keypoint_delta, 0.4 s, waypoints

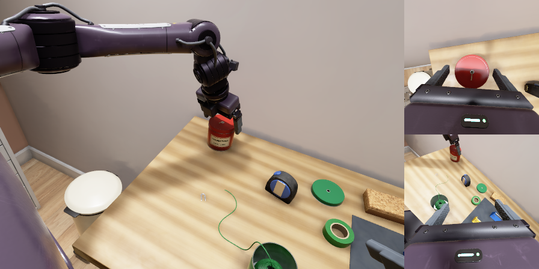R 285 271 175, -1 66 75, 90 -33 30, 110. L 93 454 631, 25 92 30, 76 0 -65, 104. Base. Camera 540, 5 63 78, 100 -7 0

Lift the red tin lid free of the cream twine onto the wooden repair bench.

R500500500500500500500500501 L500500500480499517521500482 B500500500
